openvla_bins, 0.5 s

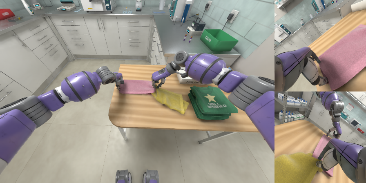R 127 -31 608, 0 62 78, -100 1 -1, 0, tips 15 37 123, 16 55 124, 7 45 63, -10 43 56. L -124 -47 664, 1 58 82, -16 81 -57, 36, tips 15 -12 124, 15 -82 125, 6 -44 74, -10 -40 66. Base. Head 0 52. Camera 1309, 0 -62 -78

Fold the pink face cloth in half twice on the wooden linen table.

128 128 128 128 128 128 0 128 128 128 128 128 128 128 128 128 128 128 128 128 125 131 128 125 124 170 128 141 127 128 115 127 128 128 128 128 128 128 128 128 128 128 128
